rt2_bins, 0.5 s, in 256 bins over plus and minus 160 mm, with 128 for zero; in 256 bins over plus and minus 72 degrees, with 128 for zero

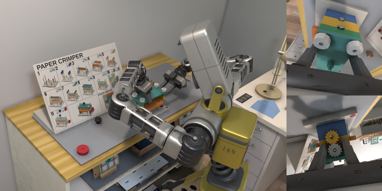R 353 -300 85, 29 82 -50, -94 33 0, 37. L 400 -169 113, -13 -38 -92, 94 -33 0, 71. Base. Camera -96 1053 1016, 31 -77 -56, -89 -44 10

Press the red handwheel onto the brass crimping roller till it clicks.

0 124 116 158 128 128 128 169 128 132 146 129 128 128 56 128 128 128
